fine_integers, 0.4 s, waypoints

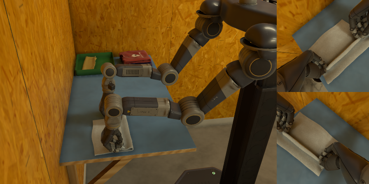R 548 -105 829, -54 10 -84, 84 17 -52, 0, tips 16 41 124, 22 56 126, 3 55 125, -13 52 122, -28 53 109. L 543 88 828, -54 -10 -84, -84 17 52, 0, tips 13 -42 124, 22 -54 126, 3 -54 125, -13 -51 122, -28 -53 110. Base. Camera 580 924 1564, -12 -86 -50, -99 14 -1
54791,-10458,82910,-17065,-19765,3907,0,1568,4131,12435,2165,5615,12607,349,5464,12466,-1298,5201,12194,-2756,5293,10938,54258,8757,82842,17062,-19760,-3920,0,1343,-4170,12425,2174,-5408,12625,345,-5439,12518,-1281,-5145,12209,-2805,-5293,10955,0,0,0

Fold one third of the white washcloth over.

55098,-10507,82929,-17414,-20271,3293,2019,1506,2911,12376,2096,6338,12464,390,6353,12510,-1297,6426,12116,-2714,6569,10899,54491,8756,82975,17424,-20262,-3311,2042,1474,-2961,12421,2123,-6438,12505,419,-6347,12518,-1280,-6372,12130,-2704,-6597,10961,7,-56,5
